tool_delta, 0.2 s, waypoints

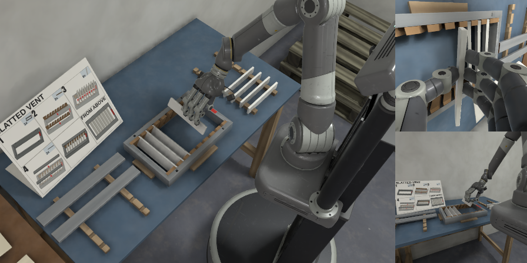R 63 1267 974, -42 78 -47, -60 -62 -50, 3, tips 0 -14 175, 30 12 178, 0 12 177, -30 11 178. Camera 1392, 5 81 58, 100 -6 0

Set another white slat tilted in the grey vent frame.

R507503535496505488497t500527485i500484493m500486494r500485493
